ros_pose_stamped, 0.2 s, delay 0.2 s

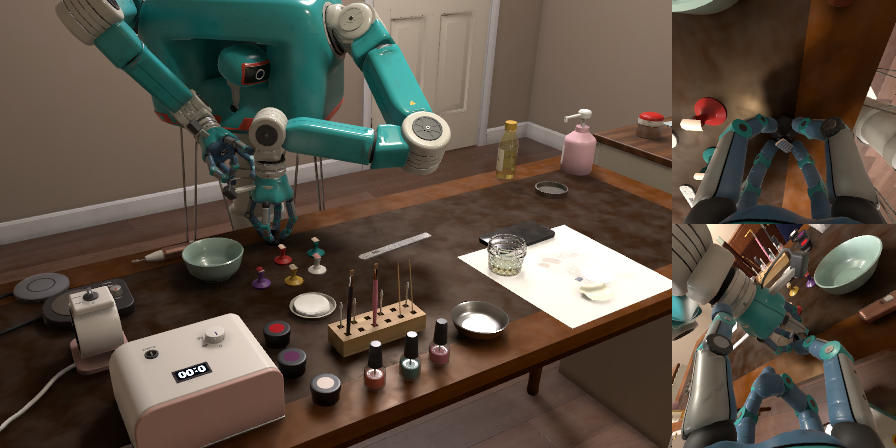R 289 97 112, 49 74 -46, -25 -39 -89, 44, tips 0 -75 123, 23 0 123, 0 -17 79, -23 0 123. L 340 179 23, -1 -2 -100, 9 -100 2, 27, tips 0 21 123, 19 0 123, 0 -19 124, -20 0 124. Camera 1436 631 612, -86 -25 -44, -28 96 0
right_pose: {position: {x: 0.2886, y: 0.0968, z: 0.1121}, orientation: {x: -0.820, y: 0.242, z: -0.150, w: 0.497}}
right_gripper: {position: 0.0442}
right_thumb: {thumb_x: 0.0000, thumb_y: -0.0749, thumb_z: 0.1230}
right_index: {index_x: 0.0233, index_y: 0.0000, index_z: 0.1231}
right_middle: {middle_x: 0.0000, middle_y: -0.0173, middle_z: 0.0793}
right_ring: {ring_x: -0.0232, ring_y: 0.0000, ring_z: 0.1231}
left_pose: {position: {x: 0.3401, y: 0.1794, z: 0.0232}, orientation: {x: 0.999, y: 0.043, z: -0.003, w: 0.008}}
left_gripper: {position: 0.0268}
left_thumb: {thumb_x: 0.0000, thumb_y: 0.0210, thumb_z: 0.1227}
left_index: {index_x: 0.0194, index_y: 0.0000, index_z: 0.1234}
left_middle: {middle_x: 0.0000, middle_y: -0.0192, middle_z: 0.1243}
left_ring: {ring_x: -0.0196, ring_y: 0.0000, ring_z: 0.1238}

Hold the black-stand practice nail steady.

right_gripper: {position: 0.0443}
right_index: {index_x: 0.0229, index_y: 0.0000, index_z: 0.1230}
right_middle: {middle_x: 0.0000, middle_y: -0.0171, middle_z: 0.0795}
right_ring: {ring_x: -0.0229, ring_y: 0.0000, ring_z: 0.1230}
left_pose: {position: {x: 0.3394, y: 0.1802, z: 0.0349}, orientation: {x: 0.999, y: 0.043, z: -0.004, w: 0.004}}
left_gripper: {position: 0.0267}
left_thumb: {thumb_x: 0.0000, thumb_y: 0.0205, thumb_z: 0.1227}
left_index: {index_x: 0.0204, index_y: 0.0000, index_z: 0.1234}
left_middle: {middle_x: 0.0000, middle_y: -0.0196, middle_z: 0.1242}
left_ring: {ring_x: -0.0202, ring_y: 0.0000, ring_z: 0.1235}
